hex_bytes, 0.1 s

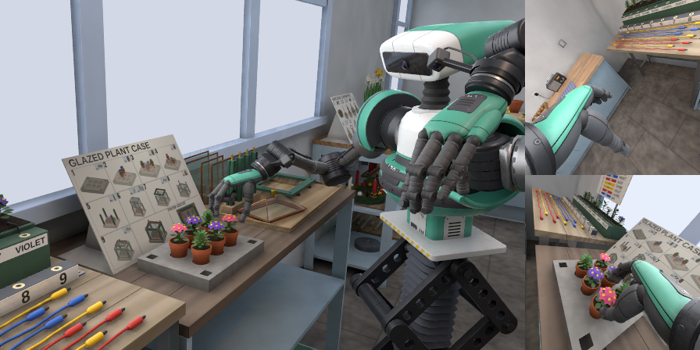R -67 436 1189, -21 93 -32, -92 -30 -27, 58, tips 15 10 125, 24 83 125, 7 83 126, -10 40 66, -21 39 58. L 239 178 600, 0 100 -1, 81 0 58, 96, tips 15 12 123, 21 -106 124, 4 -106 125, -13 -107 122, -28 -104 102. Base. Camera 550, 1 26 96, 100 -5 0

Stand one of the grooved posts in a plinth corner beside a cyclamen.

80283872D8057F681F651800800800800800800800800800800800800800800800800800800800800800000800800800800800800800800800800800800800800800800800800
